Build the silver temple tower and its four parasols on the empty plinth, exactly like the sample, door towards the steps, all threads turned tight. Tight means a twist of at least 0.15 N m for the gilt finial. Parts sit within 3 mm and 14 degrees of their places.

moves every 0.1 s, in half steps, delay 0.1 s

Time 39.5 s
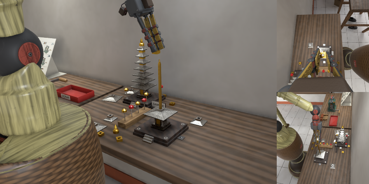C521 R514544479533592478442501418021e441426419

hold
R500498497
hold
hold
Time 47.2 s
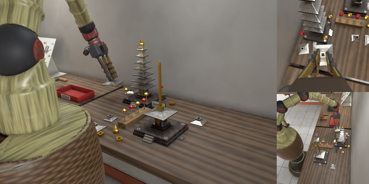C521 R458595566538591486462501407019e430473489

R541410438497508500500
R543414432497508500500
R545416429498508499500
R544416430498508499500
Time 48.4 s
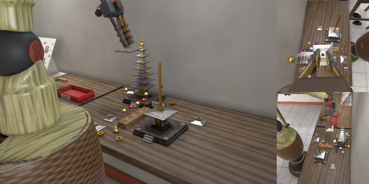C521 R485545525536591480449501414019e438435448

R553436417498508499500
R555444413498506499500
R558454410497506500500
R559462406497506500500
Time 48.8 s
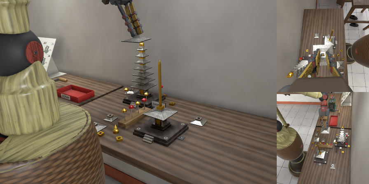C521 R495533508534592479445502417019e439429432

R560472404498506499500
R560480404
R558490408498504499500
R552496418
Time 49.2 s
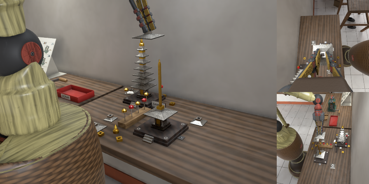C521 R509528487533592478442501419019e438425417

R541500438
R529500459498502499500
R515498479
hold
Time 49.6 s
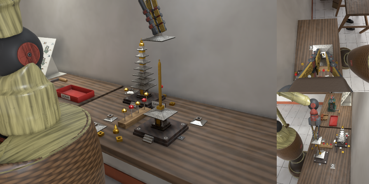C521 R515529478533591477441501420019e437424414

hold
hold
R498516496
R500536497
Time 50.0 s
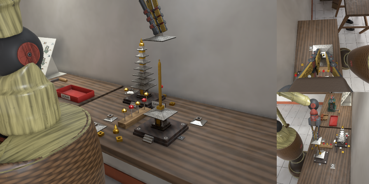C521 R515529478533591476441501420019e437424414

R500554497
R501560498
R500562497
R500556497
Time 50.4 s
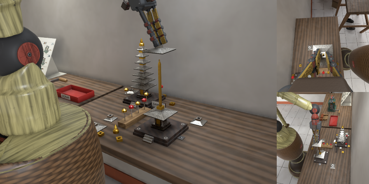C521 R515541478533591476441500420019e440426417

R500544497
R500532497
R500526497
R500528497
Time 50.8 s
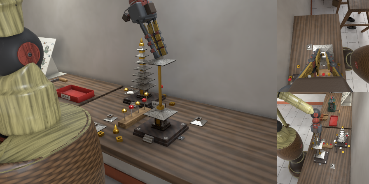C521 R515550478533591476441501420019e443428421

R500546497
R500566497
R501582498
R501592498
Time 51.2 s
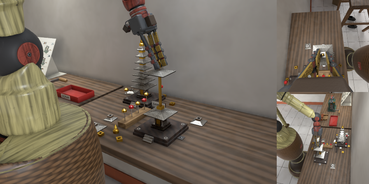C521 R515561478533591476440500420019e446431426

R500596497
R500594497
R500586497
R500574497
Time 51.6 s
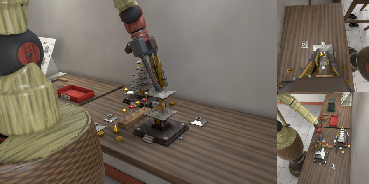C521 R515582478533591475440500420019e453439436

R500552497
R500532497501500498513
R501512498
R501502498
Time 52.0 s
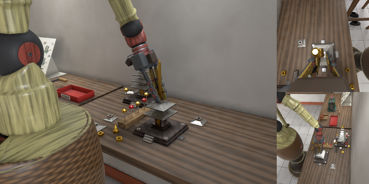C521 R515592478533591476440500420019e457445441

hold
hold
R500498497
hold
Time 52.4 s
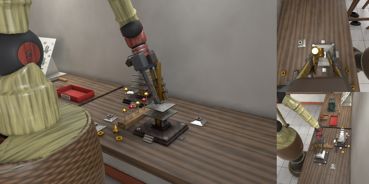C521 R515593478534591476440501420032e457445442

hold
hold
R484490510
R467480522502500501503
R449470531
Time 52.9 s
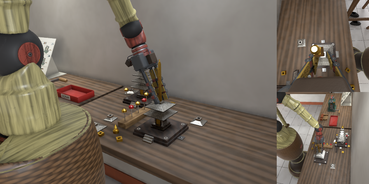C521 R514592479533591476440501420032e456445442

R436470531
R419484514
R404502491
R397520478499500502500
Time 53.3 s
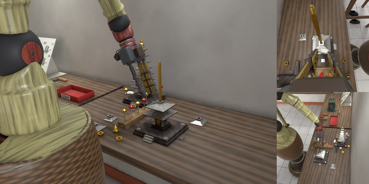C521 R501588484534591477440501420035e449442441

R397532475
R397548475
R401556476
R402562477
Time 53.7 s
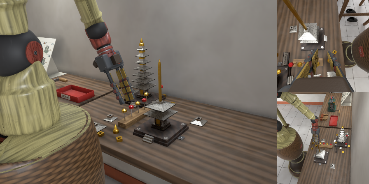C521 R479594480534591476441501420035e440443441

R405562477
R414562479
R430560481500502503500
R456554487
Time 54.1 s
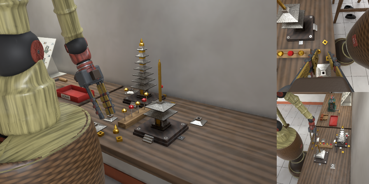C521 R460607476535591476441501420035e432449448

R481542492
R495522496502500504500
hold
hold
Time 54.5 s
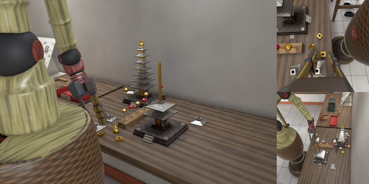C521 R454616475533591475440500420035e430455453

hold
R501512496500498500500
R505526494500496503500
R505532494
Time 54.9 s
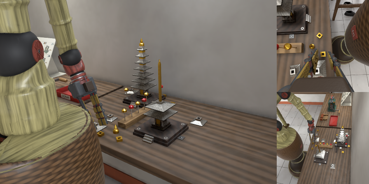C521 R454617475533591476440500420035e430456453

R504526495500500500465
R499516494
R498504499
R498500499
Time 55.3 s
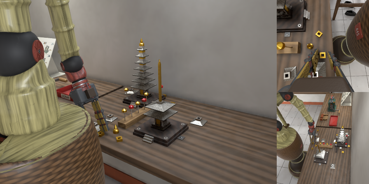C521 R455623474533591475441499419035e431460457

hold
hold
hold
hold
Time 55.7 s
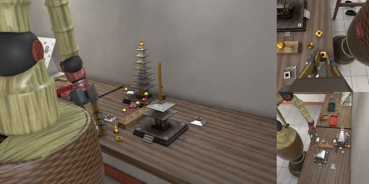C521 R455623474533591476441500419021e431461457

R501478496
R502454494
R508424499
R514404499500500500500
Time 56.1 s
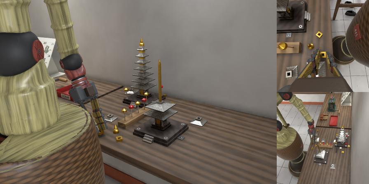C521 R455617474533592476441500419021e431454451

R520392501
R524388499
R527388502
R532390503
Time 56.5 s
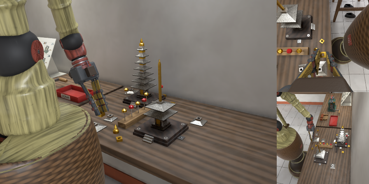C521 R458598474532592477442501419021e431443439

R537392502
R546394501
R554398500
R560402500
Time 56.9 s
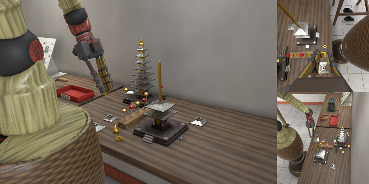C521 R466576475532592477442500419021e432433424

R567408500498502499500
R574412501
R582420500
R590428501
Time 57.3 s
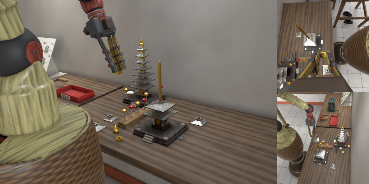C521 R481556476531592477441500420021e433427413

R598444500
R604458502
R603474504
R593486504
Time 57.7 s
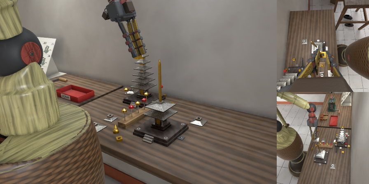C521 R502546477531592476440499420021e437427416

R570494500
R547496500500500497500
R523496498
hold
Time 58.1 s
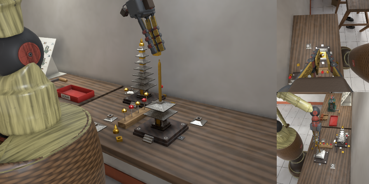C521 R514545478531592476440499420021e441428419

R501496498
hold
hold
hold
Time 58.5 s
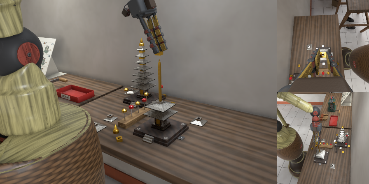C521 R515545478532592476440500420021e442428420

R501512498
R500526500
R500532497
R500528497
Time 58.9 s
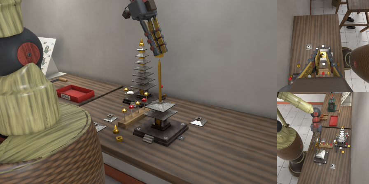C521 R515548478532592476440500420021e443429421

R500524497
R500524497
R500536497
R500554497
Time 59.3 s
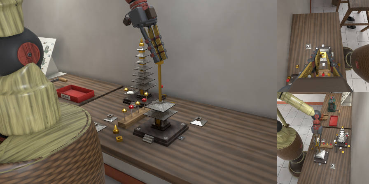C521 R515554478532592476440499420021e444430423

R501572498
R500584500
R500588500501500498500
R500586500
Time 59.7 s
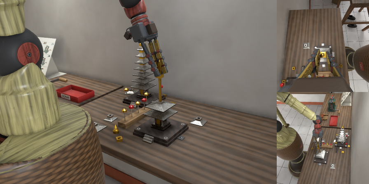C521 R515571478532591475440499420021e451437433

R501578498
R501566498
R500546500
R500526500502500501511
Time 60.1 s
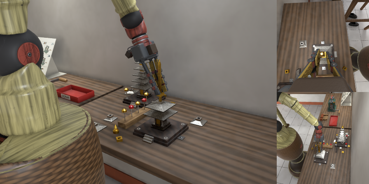C521 R515587478532591475440499420021e455443440

R501512498
R501504498
R500498500501500498500
hold
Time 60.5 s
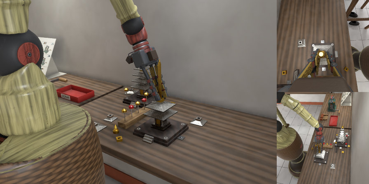C521 R515590478532592475440499420023e456444441

hold
R499496494
hold
hold
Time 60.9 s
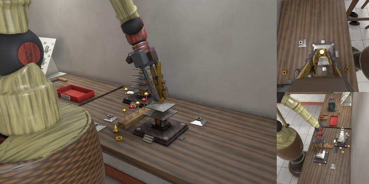C521 R515590478532591475440500420032e456444440

hold
R486490507
R471482520500500500503
R451474532
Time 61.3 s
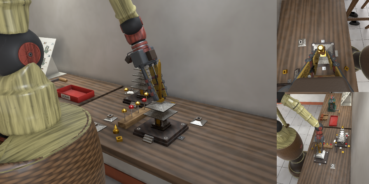C521 R512589480532591476440500420032e454444441

R435474535
R423492528
R413516514502498501500
R407534506
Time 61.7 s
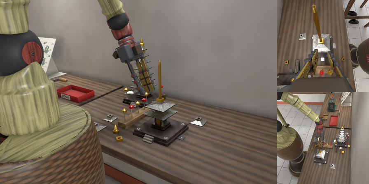C521 R497588486533591476440500420035e447443442

R402536505
R401538504499498502500
R401538504
R401538504
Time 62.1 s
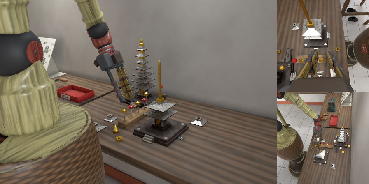C521 R479594488534591476442500419035e441445445

R401536504
R399536503
R402538503502498501500
R415542503
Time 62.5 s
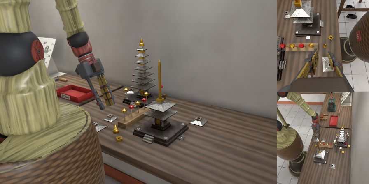C521 R458602489534591476442500419035e432449451

R432544501
R460540501502500504500
R481532498
R497518497
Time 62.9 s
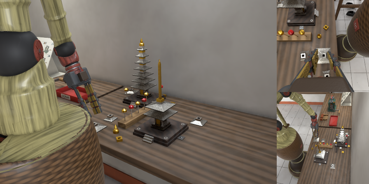C521 R446612490534591476443500418035e425456457

hold
R500498497
hold
hold
